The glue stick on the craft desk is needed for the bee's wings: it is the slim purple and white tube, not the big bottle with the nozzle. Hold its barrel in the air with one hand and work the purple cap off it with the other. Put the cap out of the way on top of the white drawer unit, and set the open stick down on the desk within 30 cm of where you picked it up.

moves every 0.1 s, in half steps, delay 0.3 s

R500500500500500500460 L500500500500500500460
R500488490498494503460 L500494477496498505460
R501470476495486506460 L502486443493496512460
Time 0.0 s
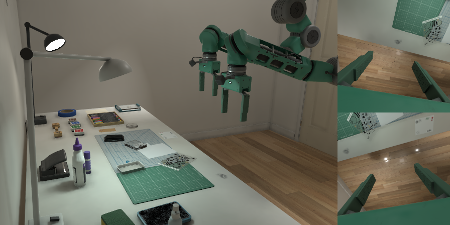C516 R546574589500600500460500591104e633534617 L558577506500600500460500592104e650537509

R503454461491478508500e498502499 L504478408488492518500e517508491
R505450455491474508500e497502498 L506476393487490523500e519504489
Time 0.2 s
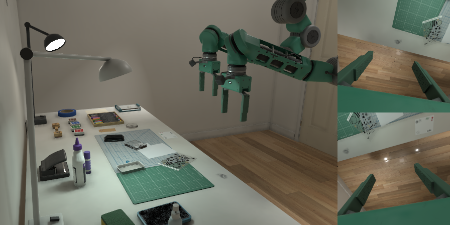C516 R546574589500600500460500591104e633534617 L558577506500600500460500592104e650537509

R502450456491472508460 L505472384486490524460
R502450456490474510460 L508472384486490524460
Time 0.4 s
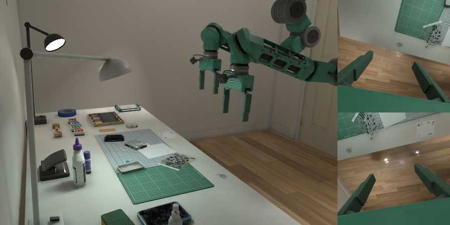C516 R546570586497600498454501589104e634534617 L559576500495600497458500591103e652537508

R502450456490474510464 L506472383486490524464
R504448457491474511500e491502495 L505470384484490523500e517510491
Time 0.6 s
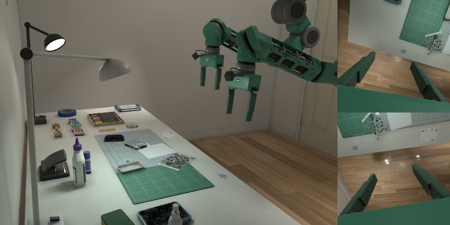C516 R547566582495600494447502585089e634534616 L559573489488599493455501589088e655538507

R503448454491474511500 L505470384484490523500
R503448454490474510500 L506468383483490525500
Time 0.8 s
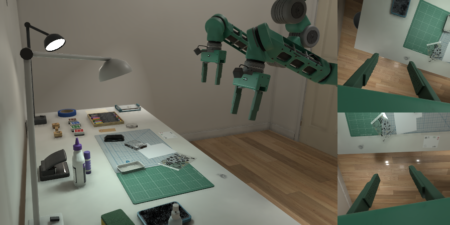C516 R547561578492599490439503579071e633533616 L560570478480597488452501588070e659540505

R505448455491474508500 L506470383484490526500
R504446457490474510500 L506468383484490526500
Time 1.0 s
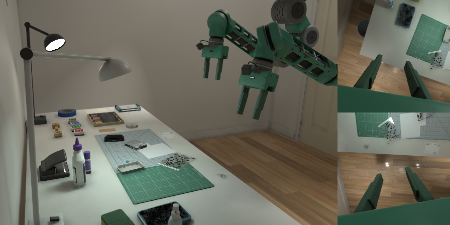C516 R547556574490599487432503574053e633533616 L560568467474595482449502586052e661541503

R502448456490474510500 L507470385486490524500
R503448454490472510500 L507470388485490522500
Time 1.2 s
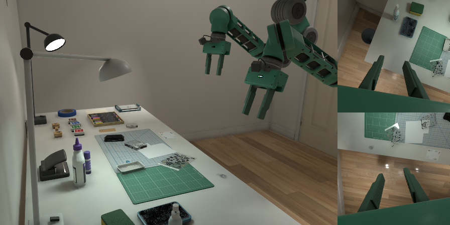C516 R547551569488598483426503568049e632533615 L561565455467591476446502584048e663542502

R505450455491474508500e480496487 L505472397487492520500e503502490
R505450458491476508500 L505472407487492520500
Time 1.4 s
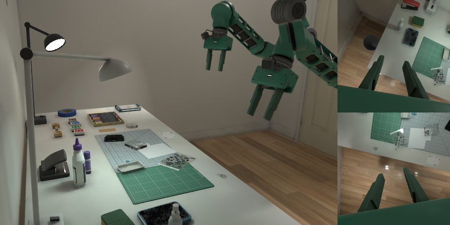C516 R548544564486596477419502559049e630532614 L562561441458586470442501582048e666544500

R504462470494482508500 L505480433490494515500
R502482484 L503490467
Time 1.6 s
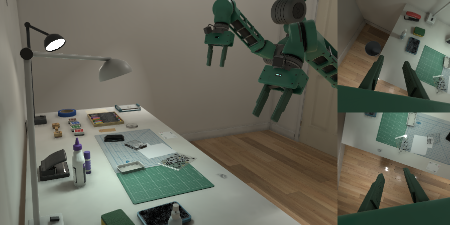C516 R548540560486595473414501551049e628531613 L562558431454581465440501580048e666545498

hold
hold
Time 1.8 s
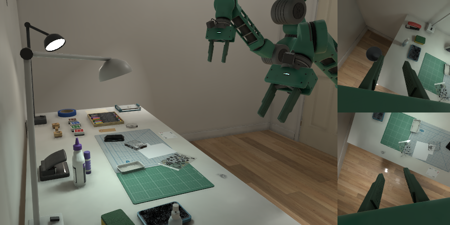C516 R549536557485594470411501546049e627531612 L563556425451578462439500579048e666545498

hold
hold
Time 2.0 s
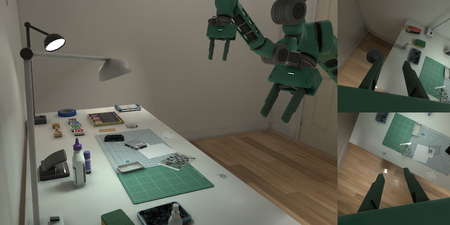C516 R549535555485594470410500544049e626530611 L563555422449577460438500578048e667545497

L500502500
R500506500 L500506500
R500514500e496520499 L500514500e498520499
R500526500e497516498 L500526500e498532499
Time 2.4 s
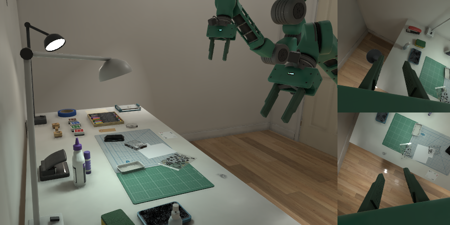C516 R549535555485594470410500544049e626530611 L563556423450577460438500578048e667545497

R500536500e496542499 L500536500e497544498
R500544500e498548499 L500542500e500544500
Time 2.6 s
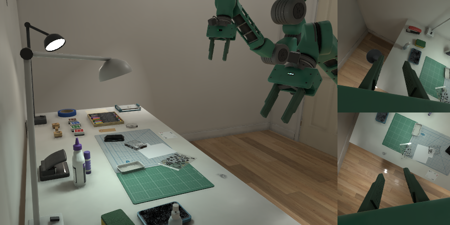C516 R549536555485594470410500545049e626531611 L563556423450577460438500578048e667546497

R500556500e496562499 L500556500e500556500
R500562500e500560500 L500562500e502560501
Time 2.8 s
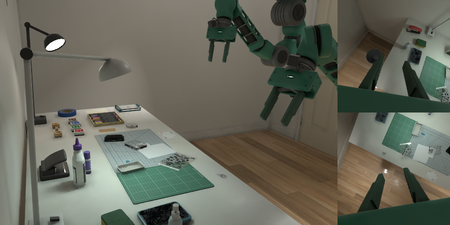C516 R549538555485594470410500544049e626534611 L563559423450577460438500578048e666550497

R500568500e502564501 L500568500e503560502
R500562500e502560501 L500560500e502556501
